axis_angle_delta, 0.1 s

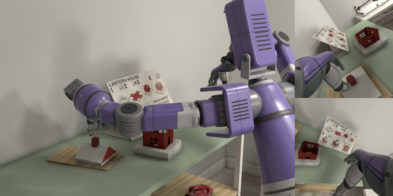R 355 -20 273, 0 0 -100, 100 0 0, 96, tips 15 -12 123, 21 106 124, 4 106 125, -13 107 122. L 531 477 137, 1 0 -100, -61 79 -1, 28, tips 15 -17 125, 15 -77 126, 6 -43 74, -10 -40 66. Base. Camera -936 1061 725, 84 -47 -28, -50 -87 -1

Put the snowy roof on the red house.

right position: 0.0 0.0 0.0
left position: 0.0 0.0 -2.6; rotation: 0.16 0.97 0.21 0.1; gripper: 2.2; thumb: 0.0 -0.4 0.0; index: 0.0 0.4 0.0; middle: 0.0 0.0 0.0; ring: 0.0 0.0 0.0
base: 0.0 0.0 0.0
